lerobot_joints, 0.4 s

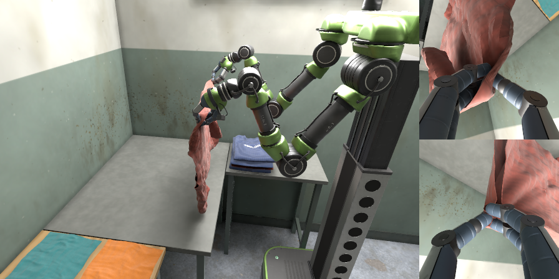R joints 21 28 124 5 -90 -139, 632 -348 1392, 56 30 -77, -66 73 -19, 0, tips 0 -4 144, 12 5 146, -12 7 146. L joints 9 26 129 6 -93 -147, 617 238 1393, 46 -35 -81, 83 49 26, 0, tips 0 7 145, 12 -6 147, -12 -6 147. Torso joints 837. Base. Camera 486 1098 1760, 10 -88 -46, -99 -12 2
{"right_j1.pos": 20.7, "right_j2.pos": 28.1, "right_j3.pos": 124.2, "right_j4.pos": 4.5, "right_j5.pos": -90.3, "right_j6.pos": -139.2, "right_grip.pos": 0, "right_thumb_x.pos": 0.0, "right_thumb_y.pos": -4.4, "right_thumb_z.pos": 144.4, "right_index_x.pos": 11.5, "right_index_y.pos": 4.6, "right_index_z.pos": 146.3, "right_middle_x.pos": -11.5, "right_middle_y.pos": 7.0, "right_middle_z.pos": 146.4, "left_j1.pos": 9.3, "left_j2.pos": 26.4, "left_j3.pos": 129.4, "left_j4.pos": 5.6, "left_j5.pos": -92.8, "left_j6.pos": -146.9, "left_grip.pos": 0, "left_thumb_x.pos": 0.0, "left_thumb_y.pos": 6.5, "left_thumb_z.pos": 145.5, "left_index_x.pos": 11.5, "left_index_y.pos": -5.9, "left_index_z.pos": 147.5, "left_middle_x.pos": -11.5, "left_middle_y.pos": -5.7, "left_middle_z.pos": 147.3, "t1.pos": 837.2, "forward.pos": 0.0, "left.pos": 0.0, "turn_left.pos": 0.0}

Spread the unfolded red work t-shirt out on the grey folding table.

{"right_j1.pos": 19.3, "right_j2.pos": 27.4, "right_j3.pos": 117.4, "right_j4.pos": 2.7, "right_j5.pos": -82.9, "right_j6.pos": -139.9, "right_grip.pos": 0, "right_thumb_x.pos": 0.0, "right_thumb_y.pos": 24.0, "right_thumb_z.pos": 124.6, "right_index_x.pos": 11.5, "right_index_y.pos": -19.6, "right_index_z.pos": 131.9, "right_middle_x.pos": -11.5, "right_middle_y.pos": -16.9, "right_middle_z.pos": 132.9, "left_j1.pos": 7.9, "left_j2.pos": 24.8, "left_j3.pos": 123.0, "left_j4.pos": 4.1, "left_j5.pos": -84.5, "left_j6.pos": -147.5, "left_grip.pos": 0, "left_thumb_x.pos": 0.0, "left_thumb_y.pos": -25.2, "left_thumb_z.pos": 124.2, "left_index_x.pos": 11.5, "left_index_y.pos": 20.2, "left_index_z.pos": 132.4, "left_middle_x.pos": -11.5, "left_middle_y.pos": 20.2, "left_middle_z.pos": 132.3, "t1.pos": 837.3, "forward.pos": 0.1, "left.pos": 0.0, "turn_left.pos": 0.0}
